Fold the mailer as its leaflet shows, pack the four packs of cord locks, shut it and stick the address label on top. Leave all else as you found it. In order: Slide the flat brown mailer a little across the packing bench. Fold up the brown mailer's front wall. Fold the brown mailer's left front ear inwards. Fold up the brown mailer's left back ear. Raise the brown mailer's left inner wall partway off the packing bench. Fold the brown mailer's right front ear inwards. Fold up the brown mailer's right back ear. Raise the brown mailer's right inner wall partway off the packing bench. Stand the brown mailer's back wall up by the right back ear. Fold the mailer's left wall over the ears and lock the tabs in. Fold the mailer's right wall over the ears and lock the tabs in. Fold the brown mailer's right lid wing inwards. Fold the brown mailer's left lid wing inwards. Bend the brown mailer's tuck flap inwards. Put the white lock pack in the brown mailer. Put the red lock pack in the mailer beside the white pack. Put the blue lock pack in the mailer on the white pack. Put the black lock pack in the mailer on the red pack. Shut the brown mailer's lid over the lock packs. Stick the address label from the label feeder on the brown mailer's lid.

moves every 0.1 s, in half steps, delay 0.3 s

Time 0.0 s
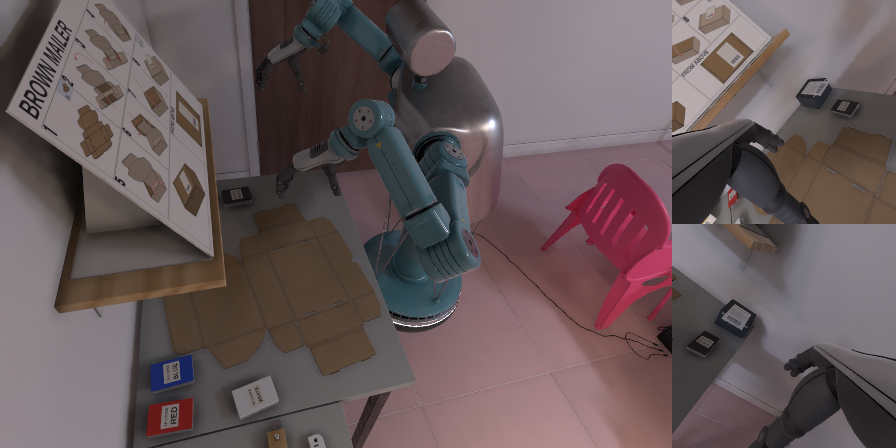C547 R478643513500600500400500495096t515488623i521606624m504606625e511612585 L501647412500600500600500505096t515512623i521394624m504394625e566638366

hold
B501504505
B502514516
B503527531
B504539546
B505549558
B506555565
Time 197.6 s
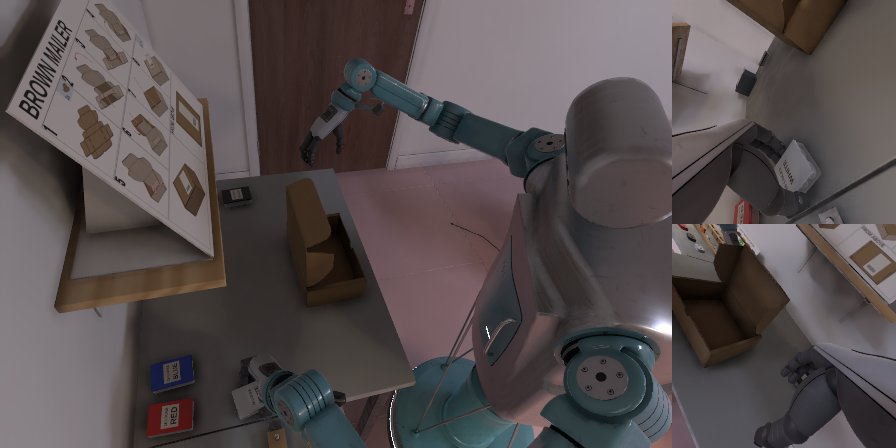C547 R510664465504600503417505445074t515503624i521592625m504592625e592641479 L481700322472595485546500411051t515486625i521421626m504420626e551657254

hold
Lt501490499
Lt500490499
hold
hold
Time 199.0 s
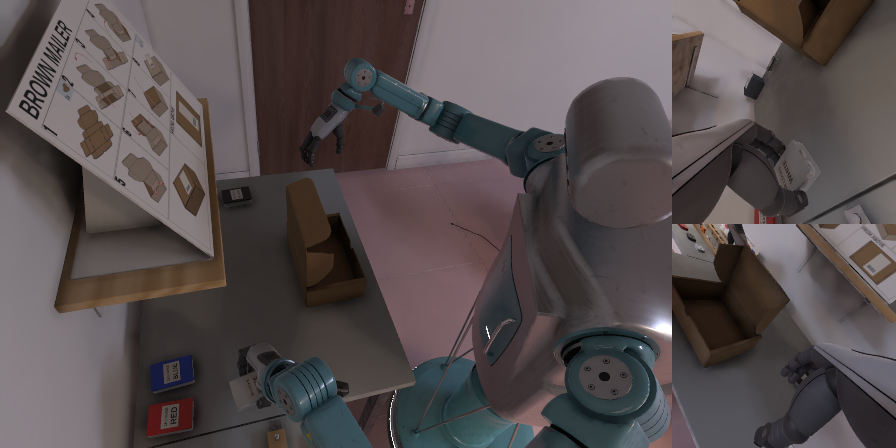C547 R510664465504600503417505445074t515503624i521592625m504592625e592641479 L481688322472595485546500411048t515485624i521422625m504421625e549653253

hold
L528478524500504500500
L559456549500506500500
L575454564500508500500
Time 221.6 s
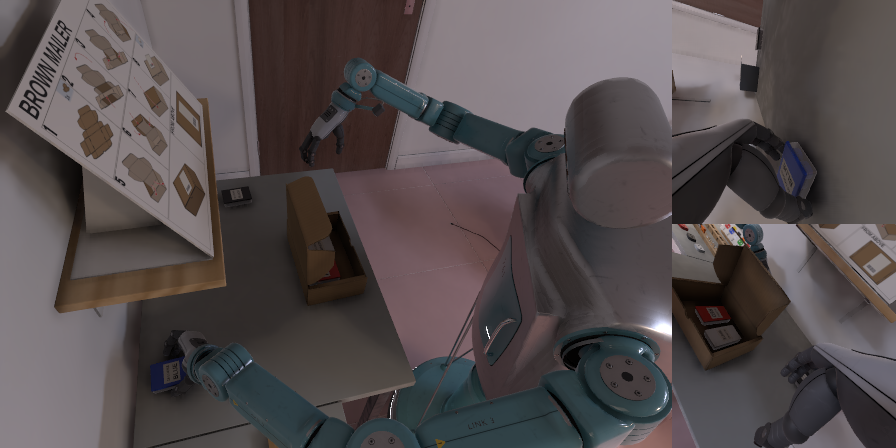C547 R510664465504600503417505445074t515503624i521592625m504592625e592642479 L440700333443580481532500405069t515495625i521411625m504410625e530641281

Li500505500m500505500
Lt500496500i500504500m500504500
Lt500499500i500501500m500501500
Lt500494500i500504500m500502500
Lt500497500m500504500
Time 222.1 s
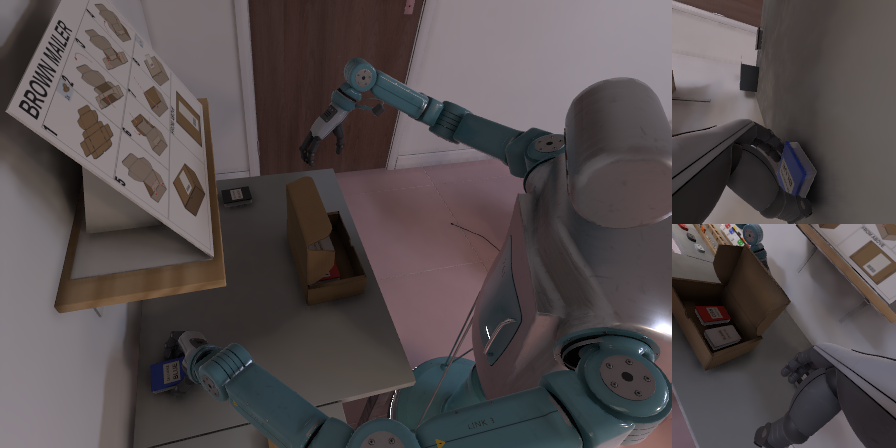C547 R510664465504600503417505445074t515503624i521592625m504592625e592642479 L440700333443580481532500405063t515493625i521415625m504415625e530641280

Lt500496500i500505500m500505500
Lt500496500i500505500m500505500
Lm500504500
Lt500498500i500501500m500501500
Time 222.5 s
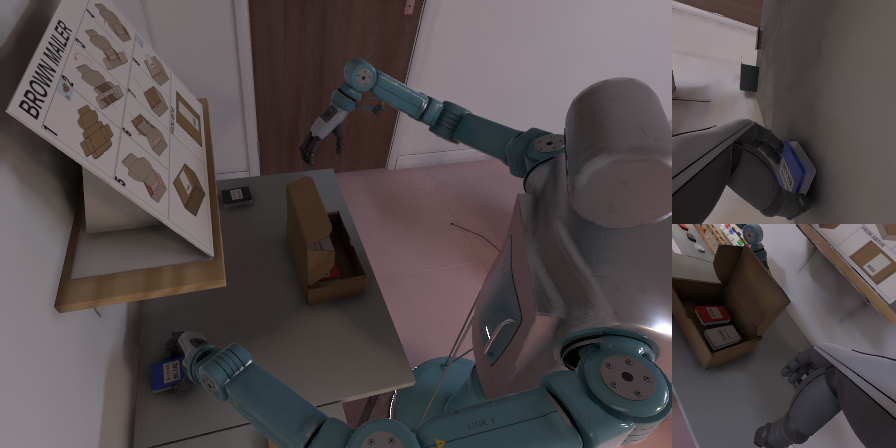C547 R510664465504600503417505445074t515503624i521592625m504592625e592642479 L440700333443580481532500405054t515488625i521420625m504419625e530641280

Lt500494499i500503499m500501499
Lt500489499i500505499m500502499
Li500506499m500503499
Lt501489499i500507500m500505500
hold
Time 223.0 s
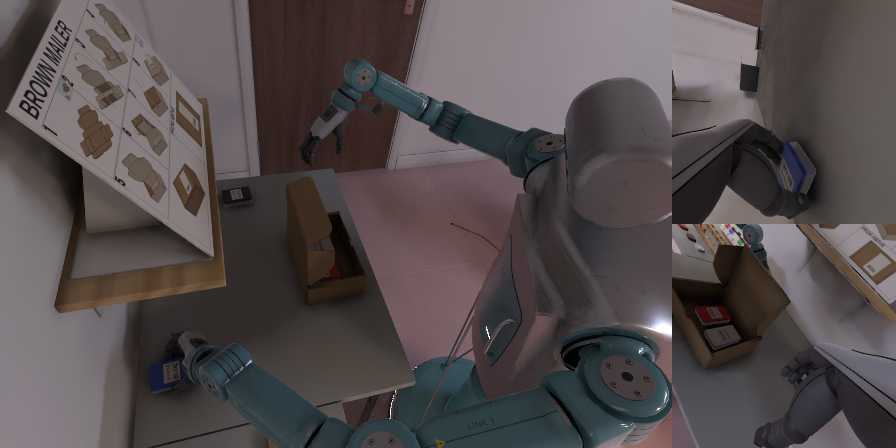C547 R510664465504600503417505445074t515503624i521592625m504592625e592642479 L440700333443580481532500405051t515487625i521422625m504421625e530641280

Lm500505499
hold
hold
hold
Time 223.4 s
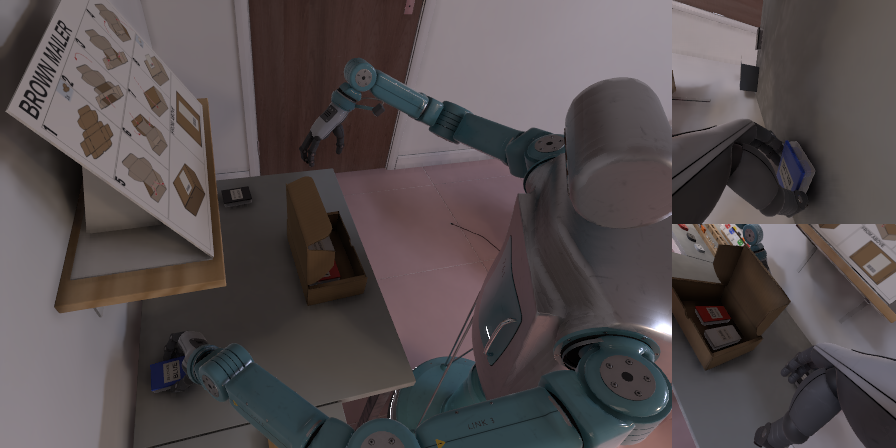C547 R510664465504600503417505445074t515503624i521592625m504592625e592642479 L440700333443580481532500405049t515486624i521423626m504421626e530641280

L500498500
L500486500
L500468500
L500440500e496464482
L500422500
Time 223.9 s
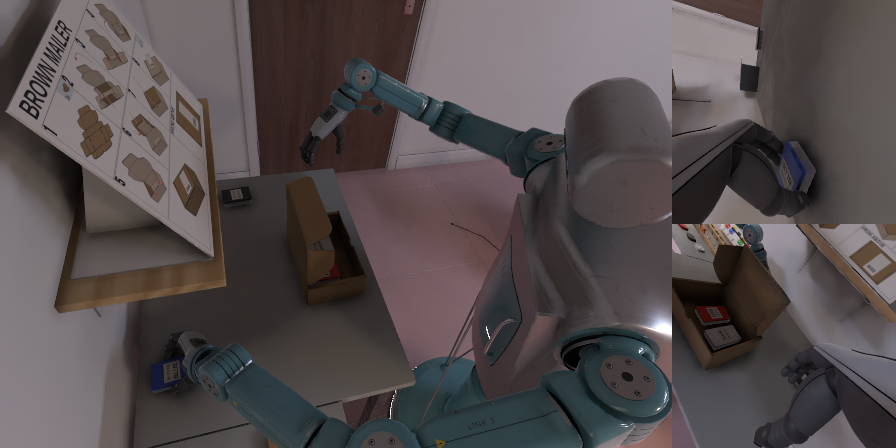C547 R510664465504600503417505445074t515503624i521592625m504592625e592642479 L440700333443580481532500405049t516486624i521423626m504422625e530641280

L500444500
hold
hold
hold
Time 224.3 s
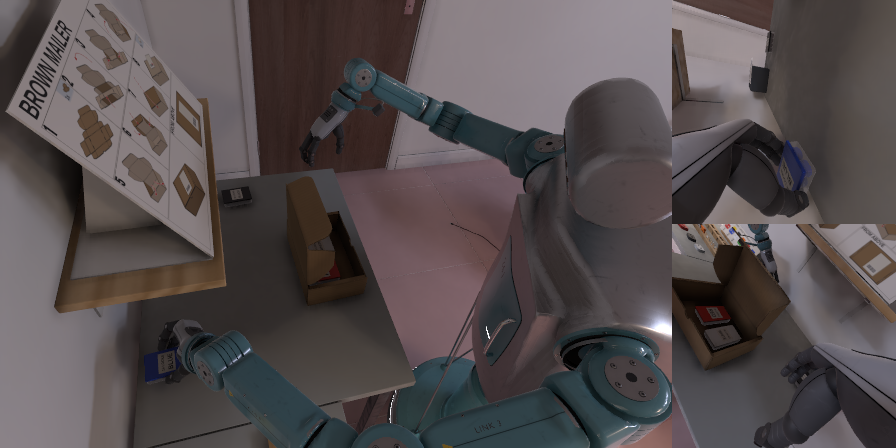C547 R510664465504600503417505445074t515503624i521592625m504592625e592642479 L439687333442579481532500405049t516486625i521423626m504422625e529634277

L545500517
L587498532
L603490536502500499500
L599482536
L594468535
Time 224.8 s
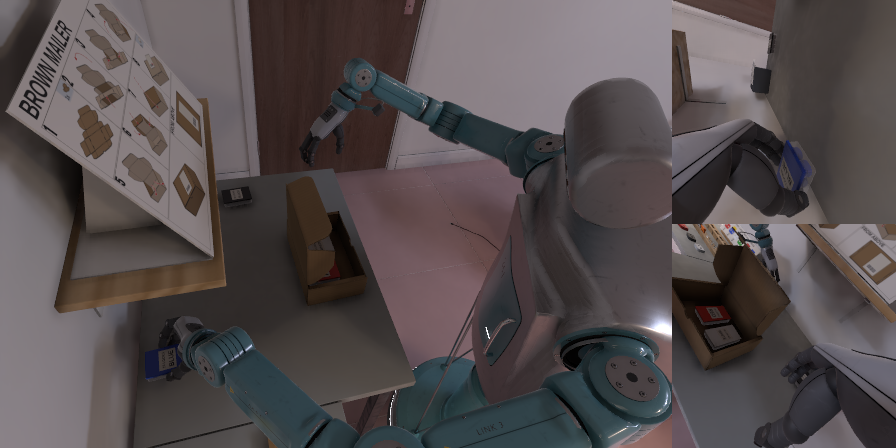C547 R510664465504600503417505445074t515503624i521592625m504592625e592642479 L443687334443580481532500405049t516486625i521423626m504422625e530633275

L592456534499502498500
L595464537t499489499i499507499
L599480538501500497500e501496497
L604492538501500497500
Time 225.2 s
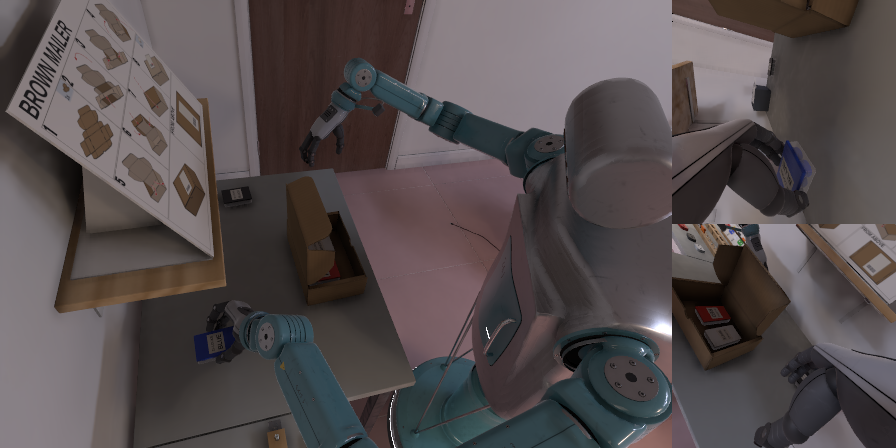C547 R510664465504600503417505445074t515503624i521592625m504592625e592642479 L464683342443580481532500405049t516486625i521423626m504422625e533633266

L604496538
L605502540
L603500541501500497500
L605500540e486512542
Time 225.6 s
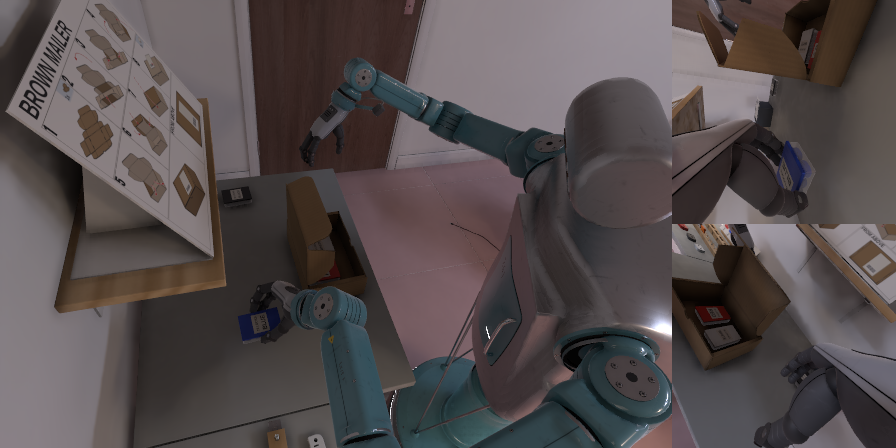C547 R510664465504600503417505445074t515503624i521592625m504592625e592642479 L485677350443580482531500405049t515486625i521423626m504422625e534633265

L604500538499502498500
L604500538499502498500
L600500540
L588500546499500498500
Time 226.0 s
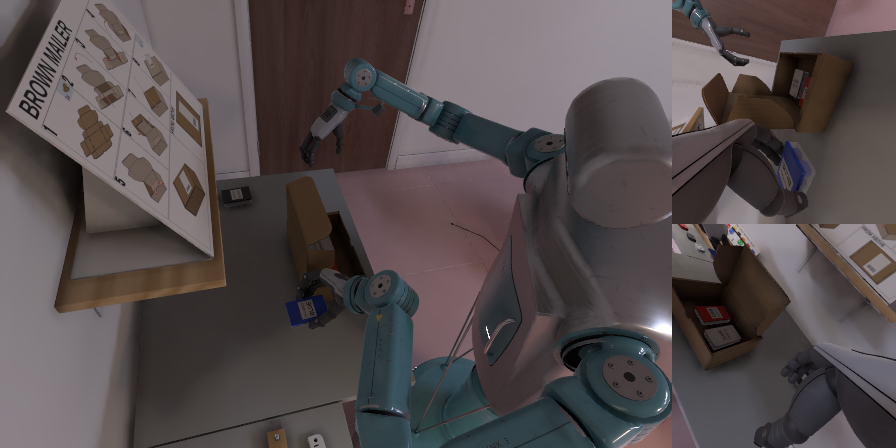C547 R510664465504600503417505445074t515503624i521592625m504592625e592642479 L507677358444581483531501405049t515486625i521423626m504422625e532636271

L566500557e491512595
L524502576e494502592
L484502594
L461500602499500503500
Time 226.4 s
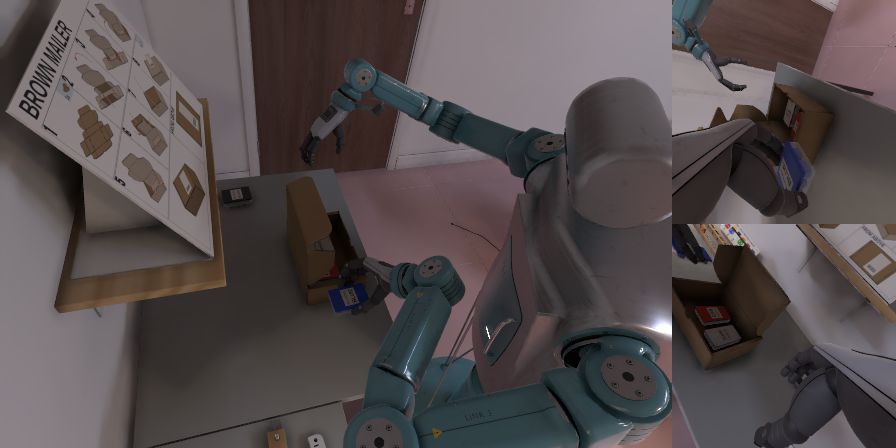C547 R510664465504600503417505445074t515503624i521592625m504592625e592641479 L528677367445582483530500405049t514486625i521423626m504422625e529641287

L457500603
L457498603
L457498603501502502500e516486577
L457500601501502504500e520484578
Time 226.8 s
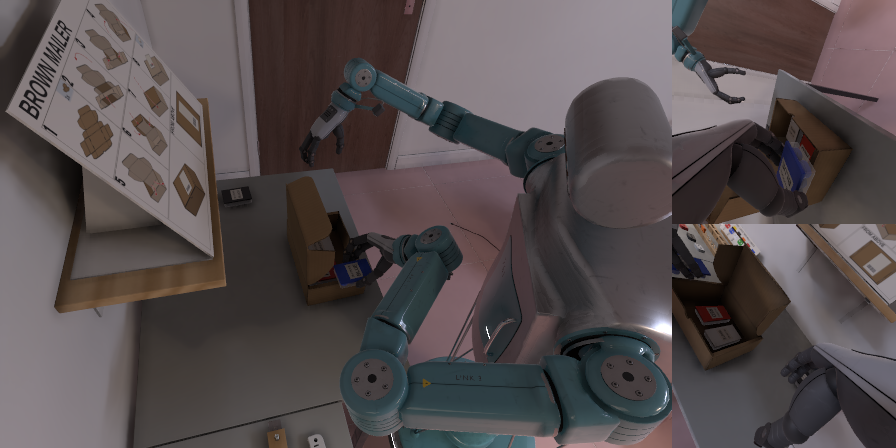C547 R510664465504600503417505445074t515503624i521592625m504592625e592642479 L528678385445581482531499405049t514486625i521423626m504422625e529641306

L456506595501502504500
L451526563
L447546528
L447560501t501489499
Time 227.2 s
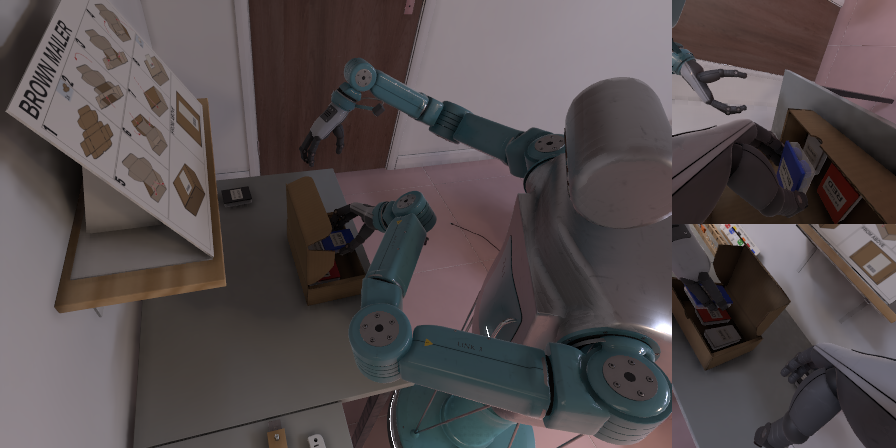C547 R510664465504600503417505445074t515503624i521592625m504592625e592641479 L519678407443580481530499405048t514486625i521423626m504422625e532639323

L452562490
L469552490
L487534494
L499518498
